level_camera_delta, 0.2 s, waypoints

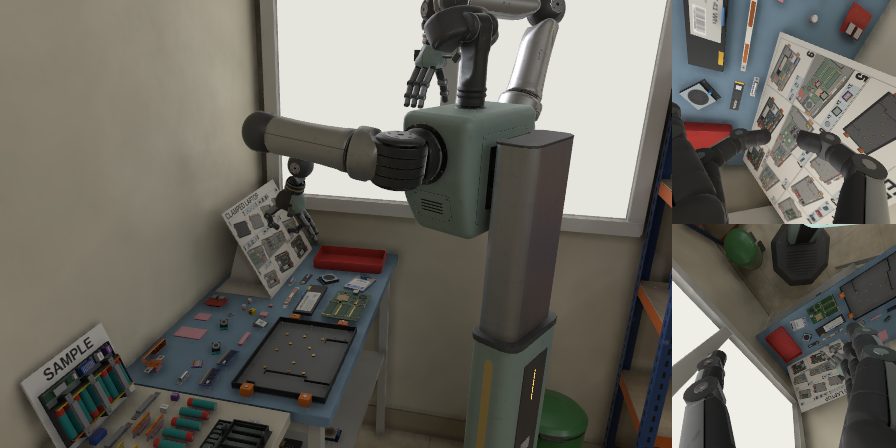R 262 186 1561, 0 100 0, -70 0 -71, 126, tips 0 -75 145, 23 74 147, 0 74 147, -23 74 147. L -164 594 1605, -27 95 19, -96 -27 -2, 25, tips 0 22 129, 23 -103 129, 0 -21 131, -23 -103 129. Base. Camera 790, 0 34 94, 100 0 0

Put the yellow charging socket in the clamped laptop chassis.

R500500500 L497506478508461489501t500501500i500501500m500500500r500501500 B500500500
